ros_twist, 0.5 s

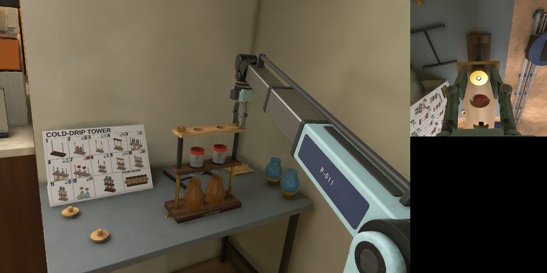R 830 -253 1130, 0 0 -100, -100 0 0, 39. Camera -78 466 1433, 81 -50 -32, -50 -86 9

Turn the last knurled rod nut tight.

twist: {linear: {x: 0.000, y: 0.000, z: 0.000}, angular: {x: 0.00, y: 0.00, z: 0.84}}
gripper: {position: 0.000}
